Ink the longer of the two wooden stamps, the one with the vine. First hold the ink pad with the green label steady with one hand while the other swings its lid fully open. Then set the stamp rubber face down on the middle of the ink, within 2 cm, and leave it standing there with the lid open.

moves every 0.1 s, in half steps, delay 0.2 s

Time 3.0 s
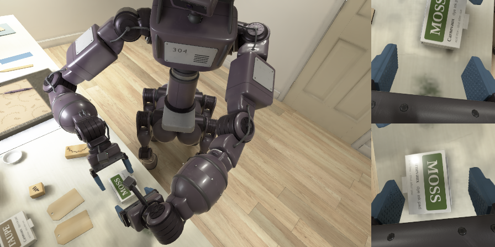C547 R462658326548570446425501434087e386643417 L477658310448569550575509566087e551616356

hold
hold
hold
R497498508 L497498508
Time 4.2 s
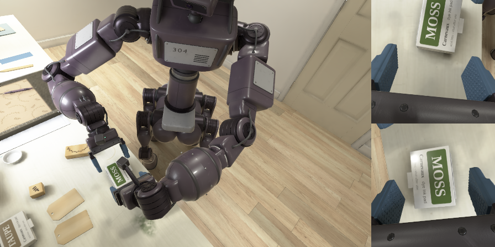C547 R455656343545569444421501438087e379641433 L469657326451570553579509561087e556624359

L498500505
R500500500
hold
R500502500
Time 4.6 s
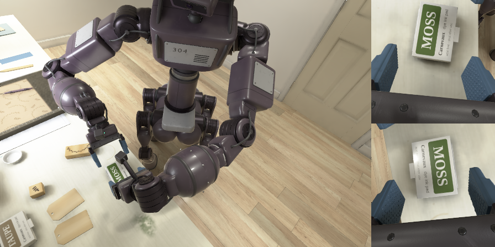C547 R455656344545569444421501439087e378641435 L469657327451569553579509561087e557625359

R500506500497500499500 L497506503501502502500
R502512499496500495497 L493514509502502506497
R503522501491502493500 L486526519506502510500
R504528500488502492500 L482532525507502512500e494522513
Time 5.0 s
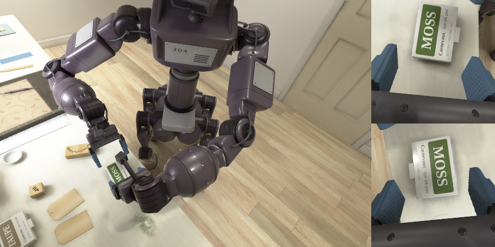C547 R455658344546568443421502439087e379642436 L468658328451568554579510560087e556625360

R504530500489502494500 L482536525507502512500
R505526496 L485534521504502509500
R505524496497500499500 L491528515502502506500
R503516497 L494520507
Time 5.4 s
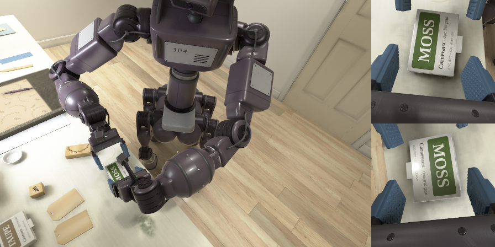C547 R456664344548562438420501440084e382646441 L465665333446561558579514560084e554630363

hold
L499504503
L500500500
R500500500500500500490 L500500500500500500466
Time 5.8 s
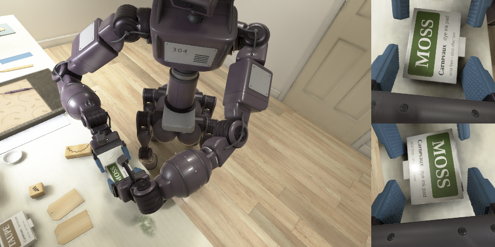C547 R456665344548562438420501440084e383647442 L464667333446561558579514559084e553631364

L500500500
hold
hold
hold
hold
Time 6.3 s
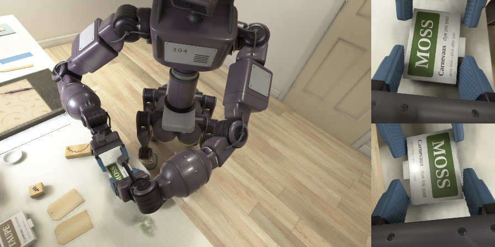C547 R456665344548562438420501440074e383647442 L464667334446561558579514559068e553631364

R500500500500500500476 L500504500
L500510500
L500512500
L500514500
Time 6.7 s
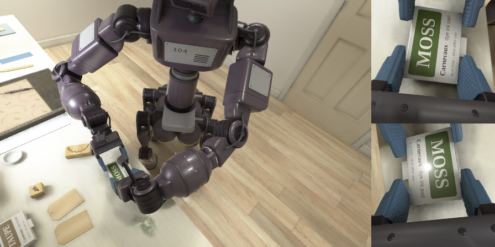C547 R456665344548562438420501440068e383647442 L464667333446561558579514559068e553631364

hold
hold
R499498498506500493500
R497496497511500485500
R496490495518500475500e480476489 L499512498
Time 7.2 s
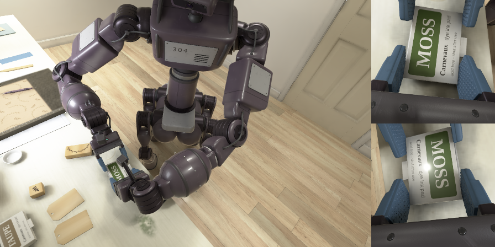C547 R456665344549562438420503440068e383647442 L464667333447561559580512559068e552631364

R493486494522502469500
R493484494525502466500
R493488494525502466500 L499512498
R491488493525502466500
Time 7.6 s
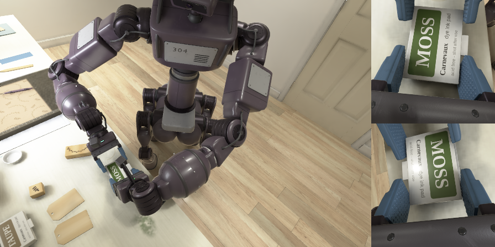C547 R456664343558560445422521441069e379643439 L464667333447560559579512560070e552631364

R491488493525502466500
R490488491524502469500 L499512498
R491490493522502469500
R491496493519502473500
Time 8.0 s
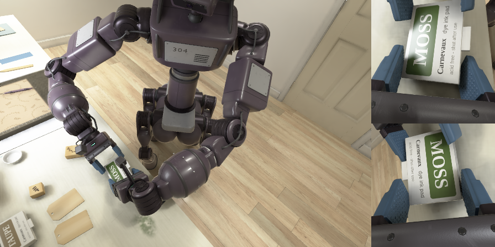C547 R454661342572553456431549447067e378641438 L463668333447561559579511560074e551630364

R493498492517502478500 L500510500
R493500494512502487500
hold
hold
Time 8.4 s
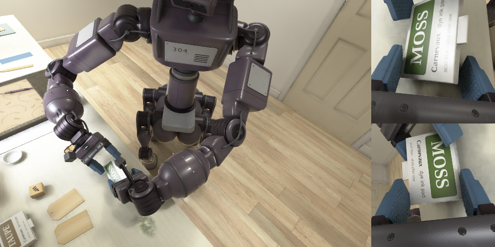C547 R453660341580547461440564453067e380643438 L463668333447561559579511560075e551630364

R499502498 L500506500493502505510
R499500498 L500502500495502504513
hold
hold
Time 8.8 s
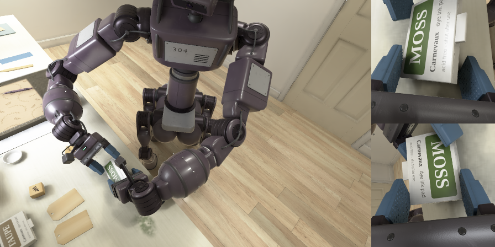C547 R453660341580547461440565454067e380643438 L463668333447561559579511560075e551630363

R500500500
L502500499496496502500
L504494490501478497500
L506486478508460493500
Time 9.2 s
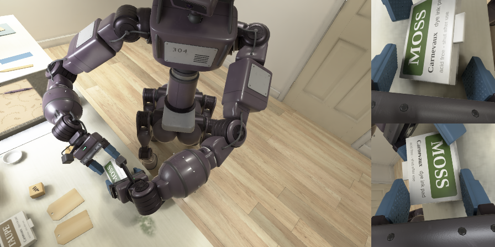C547 R453659341579547461439565454067e380643438 L463667333445561557578513561088e552631364

L504490466511450491500
R498500501500500500506 L499500461510454492500
L498514475507470495500
R500502500500500500511 L498516490
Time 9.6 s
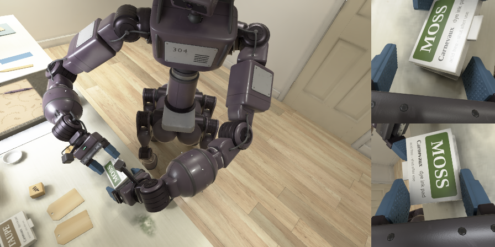C547 R453659341579547461439565454067e379643438 L464666326433562541555504583088e559634364

L500514500
R501504502497500503503
R500508511486498525500
R498512522475496549503
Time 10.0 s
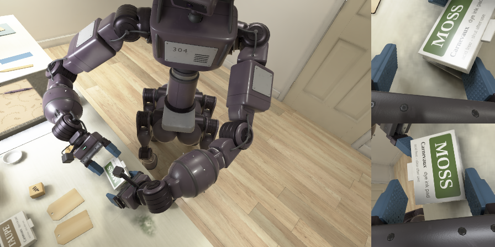C547 R453659341579547461439564454081e380643438 L464667325432561540553503585088e559634364

R496516528469494562500
R495522526468496565500
R491526521470496560500
R486524514475496551500
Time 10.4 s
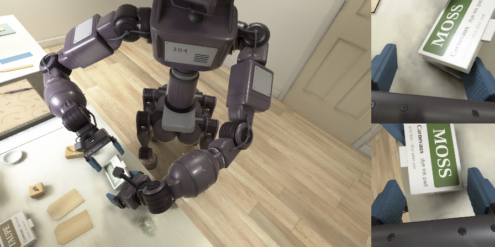C547 R452663347555567450421520442084e374636439 L464667325432561541553503585088e559634364

R480516499484498530500
R478506487494500511497
R475494480499500503500
R478486477500500500492
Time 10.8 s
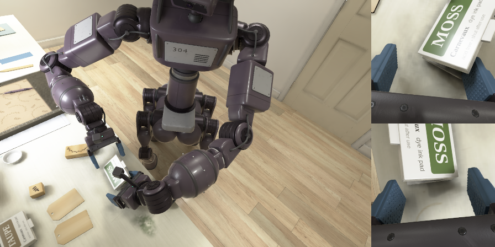C547 R449666347543571444420500440084e374636440 L464667326432561541553502585088e559634364

R477476475 L500510500
R475470476500500500488
R470470473
R467476472500500500497
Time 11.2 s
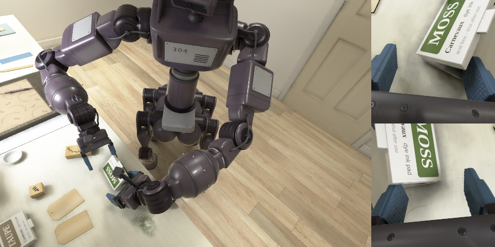C547 R443661342543571444420500440071e372631438 L464667325432561541553502585088e559634364

R462484470
R462494470
R466504475
R472510479
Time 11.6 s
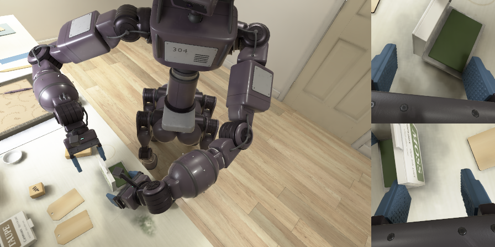C547 R437658337543571444420500440068e369626435 L464667325432561541553502585088e559634364

R481510486
R490510491
R496506495
hold
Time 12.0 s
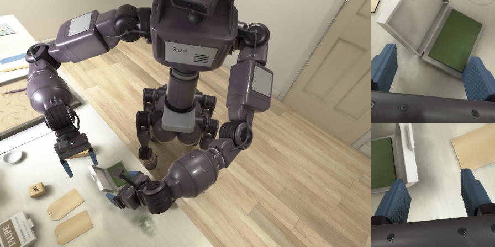C547 R433660334543571444420500440068e369625435 L464667325432561541553502585088e559634364

hold
R500502500
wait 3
R499502498
hold
hold
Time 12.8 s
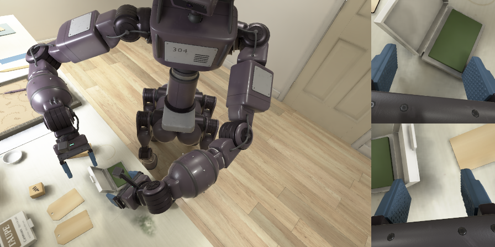C547 R433660334543571444420500440068e369625435 L464667325432561541553502585088e559634364

hold
R497492503 L504504498
R491482510500500500505 L509496494
R484466524503502501500 L519482488
R476458536506508504520 L527466481496502500500
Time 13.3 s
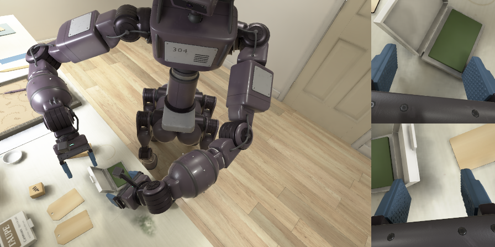C547 R432659334543571444420500440068e368624435 L465667325432562541553503585088e560634364

R469466547514516507500 L536460471493508492500
R466488555521522509515 L542464459488514487500
R467504557523526510500 L542472450485518484500
R469510556524528512503 L542476449484520481497
